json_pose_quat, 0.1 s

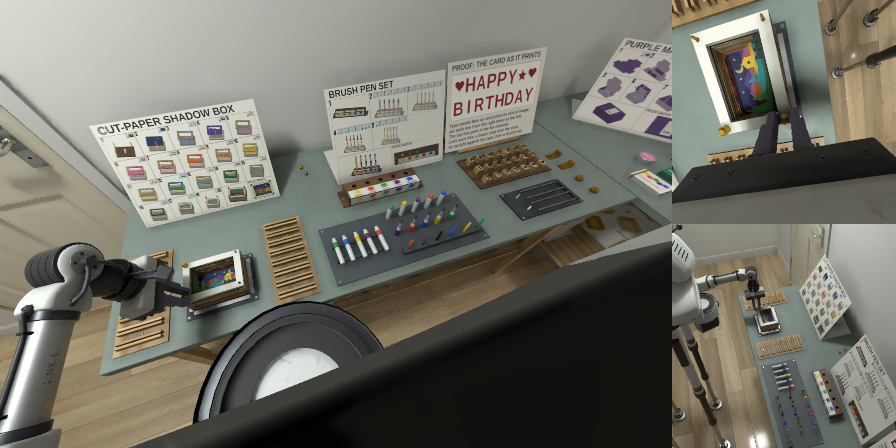R 526 247 79, 2 -28 -96, -100 1 -2, 18. Base. Camera 238 -24 638, 54 -19 -82, -33 -94 0
{"arm": {"position": [0.526, 0.247, 0.079], "rotation": [0.092, 0.696, -0.704, 0.105], "gripper": 0.018}, "base": [0.000, 0.000, 0.000]}

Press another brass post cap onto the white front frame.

{"arm": {"position": [0.527, 0.247, 0.092], "rotation": [0.067, 0.700, -0.707, 0.078]}}
